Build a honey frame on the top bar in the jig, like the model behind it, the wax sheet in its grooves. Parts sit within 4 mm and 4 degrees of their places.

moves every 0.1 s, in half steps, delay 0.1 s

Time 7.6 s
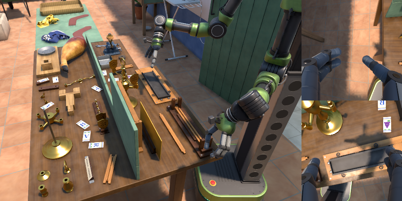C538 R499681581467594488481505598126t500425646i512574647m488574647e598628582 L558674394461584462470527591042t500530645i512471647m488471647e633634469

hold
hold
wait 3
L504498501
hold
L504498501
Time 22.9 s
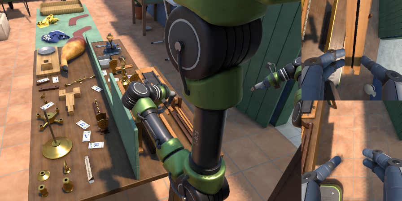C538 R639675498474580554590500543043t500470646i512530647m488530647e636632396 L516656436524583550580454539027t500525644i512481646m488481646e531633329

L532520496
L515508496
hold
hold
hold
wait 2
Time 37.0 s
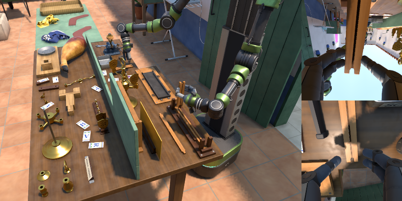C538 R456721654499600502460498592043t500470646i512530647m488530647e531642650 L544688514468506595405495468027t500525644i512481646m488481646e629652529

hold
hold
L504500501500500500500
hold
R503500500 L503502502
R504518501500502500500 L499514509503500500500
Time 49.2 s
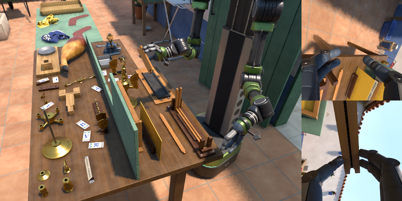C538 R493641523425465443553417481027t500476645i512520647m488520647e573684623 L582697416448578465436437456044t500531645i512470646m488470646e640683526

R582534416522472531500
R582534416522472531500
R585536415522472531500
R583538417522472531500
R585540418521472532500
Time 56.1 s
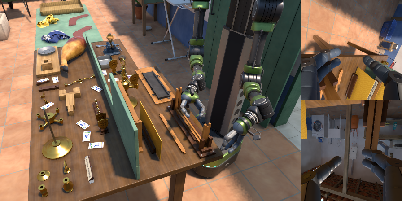C538 R551692463505527404598516510041t500471645i512528647m488528647e576680605 L581697416448578465436437456044t500531645i512470646m488470646e640683526

R407488496544500504500
R406488497545496502500
R405486499545494502500
R407486503543490501500
R407486507543488498500
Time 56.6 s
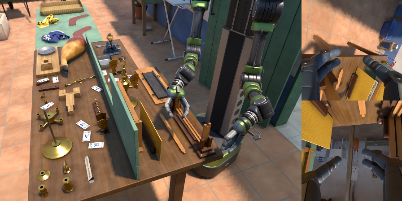C538 R531690462505557418598514516041t500471645i512528647m488528647e568674594 L581697416448578465436437456044t500531645i512470646m488470646e640683526

R407486510542486496500
R406486512542484496500
R406492515541482495500
R408498516536482494500
R420504517531484495500
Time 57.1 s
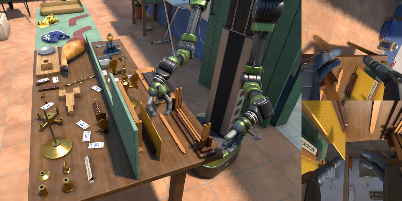C538 R510689464516579441595504530041t500471645i512528647m488528647e555663581 L581697416448578465436437456044t500531645i512470646m488470646e640683526

R435506515523486495500
R457504512515492496500
R480502508508496499500
R494500505
hold
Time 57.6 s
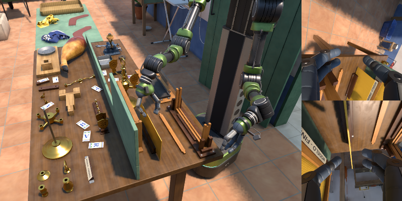C538 R499690466523586454593496538041t500471645i512528647m488528647e545652574 L581697416448578465436437456044t500531645i512470646m488470646e640683526

hold
hold
R500514503497500500500t500508500i500491500m500491500
R502532501t500511500i500488500m500488500
R500544503t500501500i500499500m500498500
R499544502t500505499i500496499m500496499
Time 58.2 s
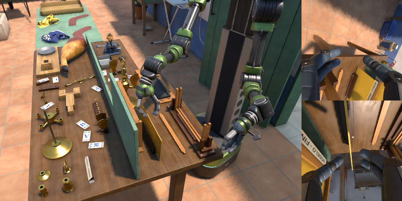C538 R499693466522586454593496538029t500477645i512522647m488522647e545652574 L581697416448578465436437456044t500531645i512470646m488470646e640683526

R499544502t500502500i500499499m500499499
R499542502t500505499i500494499m500495499
R500540503t500507498i500493498m500493498
R500536503t500502501i500498501m500498501
R500524503t500501500i500500501m500500501
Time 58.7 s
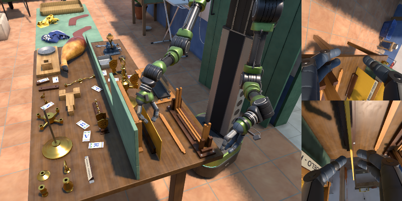C538 R499703465522586454593496538018t500482644i512517646m488517646e545652574 L581697416448578465436437456044t500531645i512470646m488470646e640683526

Rt500504499i500497499m500497499
Rt500499501i500501500m500500501
Rt500501501i500497500m500497500
Rt500502501i500497501m500497501
Rt500504501m500495500
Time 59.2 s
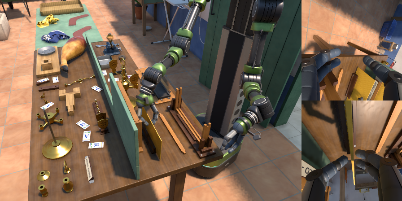C538 R499706465522586453593496538014t500484645i512515646m488515647e545652574 L581697416448578465436437456044t500531645i512470646m488470646e640683526

Rt500504500i500496500m500495500
Rt500505500i500495500m500495500
Rt500505500i500495500m500495500
Rt500505500i500495500m500495500
Rt500501500i500495500m500499500
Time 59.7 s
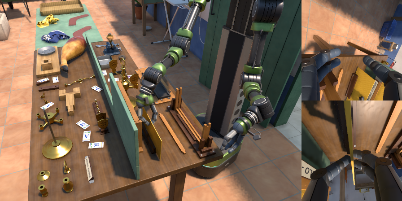C538 R499706465522586453593496538001t500490646i512509647m488508647e545652574 L581697416448578465436437456044t500531645i512470646m488470646e640683526

Rt500504498i500497499m500497498
Rt500508496i500495497m500494497
Rt500511494i500493496m500491496
hold
Rt500510495i500492496
Rt500510496i500492497
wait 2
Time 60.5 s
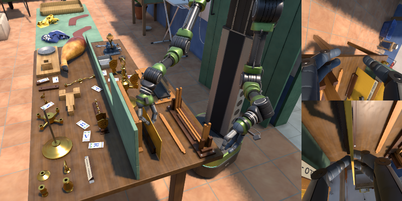C538 R499706465522586453593496538000t500492645i512507646m488507647e545652574 L581697416448578465436437456044t500531645i512470646m488470646e640683526

R501476506
R502450504
R507424505
R517408507
R543406516500498500500
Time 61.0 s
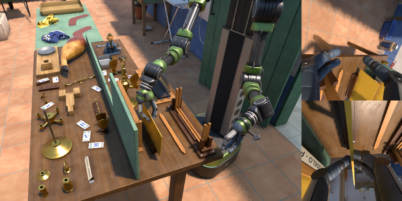C538 R500698466522586453593497538000t500492645i512507647m488507647e545652575 L581697416448578465436437456044t500531645i512470646m488470646e640683526

R570410523
R588418528
R596418531
R598418535
R597420537501500498500
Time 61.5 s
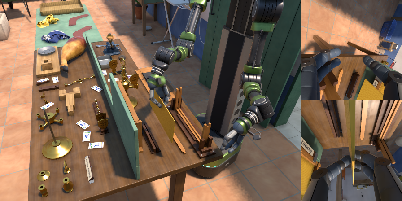C538 R515679470522586453592497538000t500492645i512507647m488507647e552659578 L582697416448578465436437456044t500531645i512470646m488470646e640683526

R595420538
R595420538
R598420538501500496500
R599426541
R599442543
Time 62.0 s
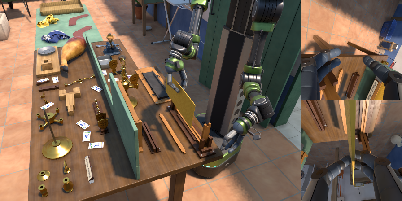C538 R536662478523585453593496538000t500492645i512507647m488507647e560663579 L581697416448578465436437456044t500531645i512470646m488470646e640683526

R595464543
R575492536
R550514526501498498500
R526516516
R510510507
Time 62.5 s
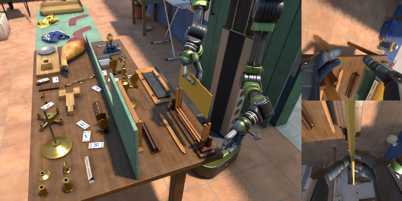C538 R553658485524585454592495538000t500492645i512507647m488507647e568666581 L582697416448578465436437456044t500531645i512470646m488470646e640683526

hold
hold
hold
L510482510499498502500
L520464517
L531440525498496503500
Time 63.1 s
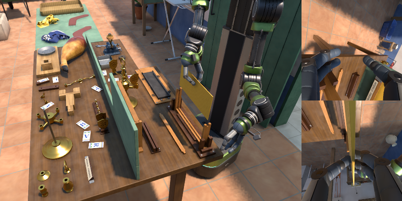C538 R554658485524585454592494538000t500492645i512507647m488507647e569667582 L582696416448578465436437456044t500531645i512470646m488470646e640683526

L541422529498496503500
L549410535497494505500
L551406539495494504500
L548408539495494504500
L543418536496494502500
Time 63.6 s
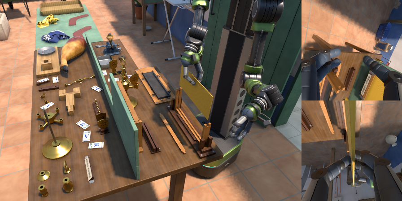C538 R554658486524585454592494538000t500492645i512507647m488507647e569667582 L591680422447576461440434455044t500531645i512470646m488470646e642684530

L535434527499494502500
L525452520499496502500
L515472513
L507486507
hold
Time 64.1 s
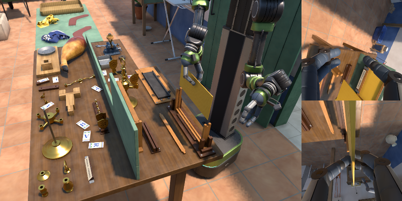C538 R554658486524585454592494538000t500492645i512507647m488507647e569667582 L598667427448574458442433454044t500531645i512470646m488470646e643684531

hold
Rt500509496i500491496
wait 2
R499510504498500496500
R498522506495498494500
R498532506
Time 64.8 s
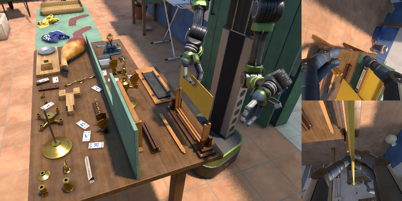C538 R554659485525585454592494538000t500492645i512507646m488507647e569667582 L598667427448574458442433454044t500531645i512470646m488470646e643684531

R501534506
R502532504
R502528504498500499500
R499520504
R497512508
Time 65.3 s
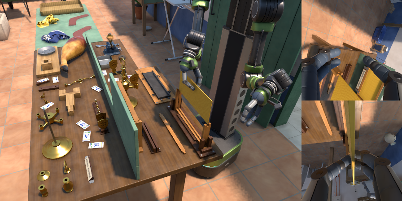C538 R554666486527583452592492539000t500492645i512507646m488507647e569670587 L598667427448574458442433454044t500531645i512470646m488470646e643684531

R497506510498500499500
R497504510500500500500
R501504506502500501500
R503506500506500502500
R503506495506500502500
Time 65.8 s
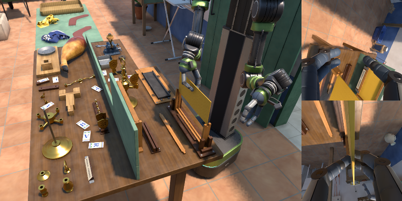C538 R553668487527584452592492539000t500492645i512507646m488507647e569671589 L598667427448574458442433454044t500531645i512470646m488470646e643684531

R503506492
R502510497503500502500
R503514500
R500520503
R499524504
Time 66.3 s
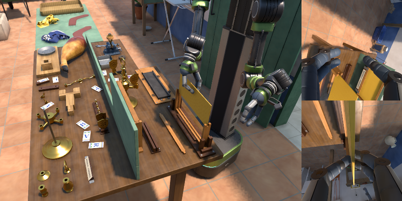C538 R554671485526585455592492539000t500492645i512507646m488507647e569670587 L598667427448574458442433454044t500531645i512470646m488470646e643684531

R499518504
hold
hold
hold
R500520503
R500544503
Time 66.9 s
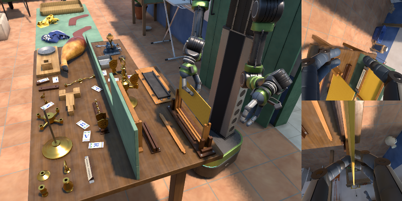C538 R554674486526586455592492539000t500492645i512507646m488507647e570671589 L598667427448574458442433454044t500531645i512470646m488470646e643684531

R500570503
R500582503
R500588503498500499500
R502586504
R500570503
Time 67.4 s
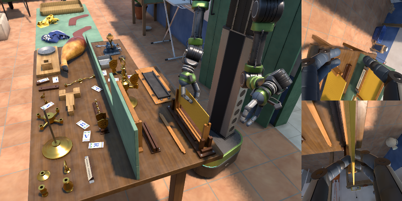C538 R554688485526585455592492539000t500492645i512507646m488507647e571675595 L598667427448574458442433454044t500531645i512470646m488470646e643684531

R499554504
R500538503
R501530506500502500500
R502520504
R500508503
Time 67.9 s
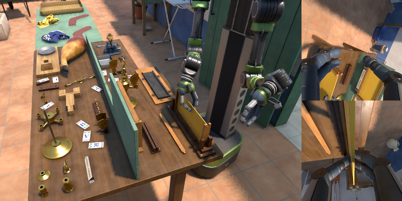C538 R554701485527585455592492539000t500492645i512507646m488507647e571677599 L598667427448574458442433454044t500531645i512470646m488470646e643684531

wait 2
Rt500505498i500495498m500496498
Rt500501500i500499500m500499500
Rt500498500i500502500m500502500
Rt500497500i500503500m500503500
Rt500496500i500504500m500504500
Rt500494500i500506500m500506500
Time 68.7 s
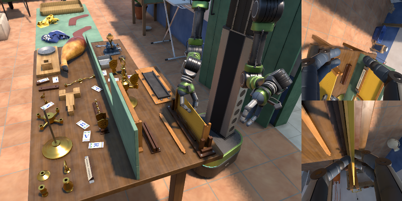C538 R554702486526585455592492538002t500490645i512509647m488509647e571677599 L598667427448574458442433454044t500531645i512470646m488470646e643684531

hold
Ri500504500m500504500
hold
hold
R500488503
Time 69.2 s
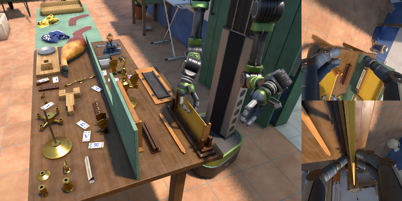C538 R554702485526585455592492538015t500484645i512515647m488515647e572677599 L598667427448574458442433454044t500531645i512470646m488470646e643684531

R500466503
R499440502t500492500i500508500m500507500
R499418502
R481412499508500503500i500506500m500506500
R454418492518500506500
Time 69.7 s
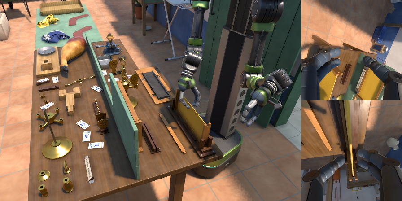C538 R553692485526585455592492538027t500477645i512522647m488521647e571676597 L598667427448574458442433454044t500531645i512470646m488470646e643684531

R427452485527502510500
R411500481531502512500
R409546482531500515500
R416578490531500515500
R433596497530498516500
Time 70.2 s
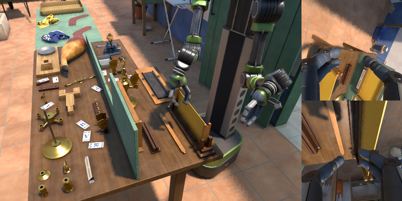C538 R537689482519594473593491536030t500476645i512523647m488523647e565666582 L598667427448574458442433454044t500531645i512470646m488470646e643684531

R446606503530498516500
R463610508527498517500
R475608511524498517500
R487596515520498517500
R492572514517498514500
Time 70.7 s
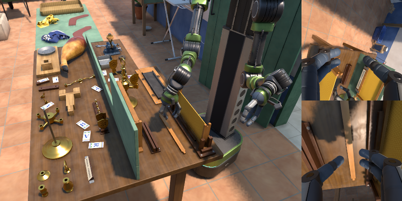C538 R527713483508600495593495536030t500476645i512523647m488523647e562661576 L598667427448574458442433454044t500531645i512470646m488470646e643684531

R496546512
R499522509
R501506506502500501500
hold
R500498503
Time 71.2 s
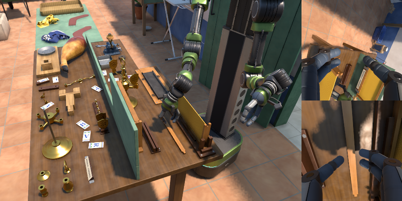C538 R526721485503600501593497536030t500476645i512523647m488523647e563659574 L598667427448574458442433454044t500531645i512470646m488470646e643684531

hold
R500508503
R500528503499500502500
R500544503
R500548503
R500542503
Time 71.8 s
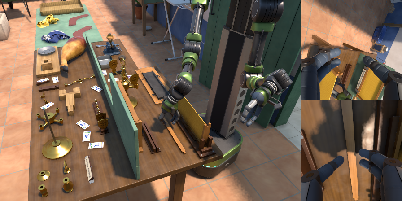C538 R526725485502600501593497536030t500476645i512523647m488523647e563659574 L598667427448574458442433454044t500531645i512470646m488470646e643684531

R500536503
R500528503
hold
hold
R502502504
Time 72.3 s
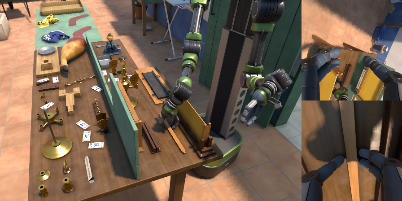C538 R526732484502600501593498536030t500476645i512523647m488523647e562657572 L598667427448574458442433454044t500531645i512470646m488470646e643684531

Rt500504501i500495500m500494500
hold
Rt500505500i500495500m500494500
Rt500506500i500495500m500494500
Rt500506500i500495500m500494500
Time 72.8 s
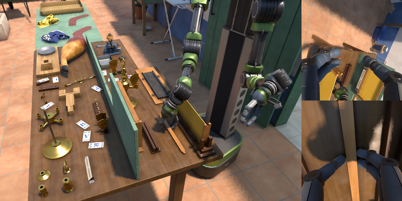C538 R525732484502600501593498536021t500479646i512518647m488517647e562657572 L598667427448574458442433454044t500531645i512470646m488470646e643684531

Rt500506500i500495500m500494500
Rt500501499i500497499m500499499
Rt500511495i500493497m500492496
Rt500520491i500486494m500485493
Rt500527487i500481492m500479491
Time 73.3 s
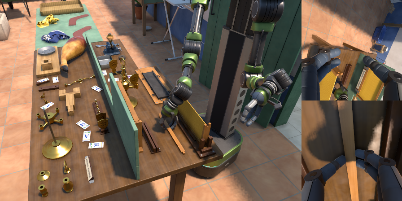C538 R526732484502600501593498536016t500482645i512514646m488514647e562657572 L598667427448574458442433454044t500531645i512470646m488470646e643684531

Ri500481492m500480491
Rt500525488
hold
Rt500524489
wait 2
R500480503500502500500
R500456503
R500422497
